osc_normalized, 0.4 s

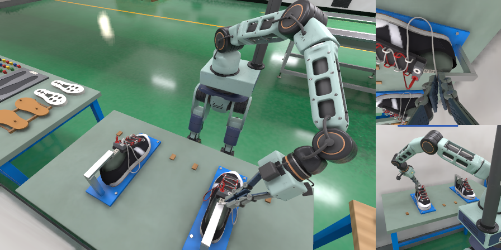R 636 234 181, 34 -52 -79, 86 51 4, 5. Base. Camera 892 206 698, -64 -30 -71, -44 90 2

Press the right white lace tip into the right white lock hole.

[-0.141, -0.029, 0.099, 0.735, 0.184, 0.140, 1.00, 0.000, 0.000, 0.000]
